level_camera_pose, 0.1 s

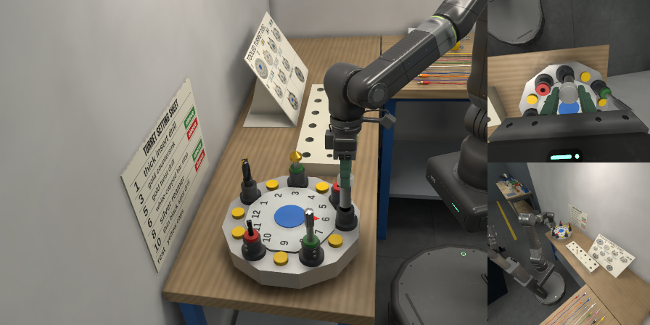R 142 689 816, -4 98 -18, -24 -18 -95, 35. Base. Camera 895, -8 60 80, 99 13 0
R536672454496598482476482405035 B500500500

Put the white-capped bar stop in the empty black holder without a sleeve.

R536673454496598482476481405020
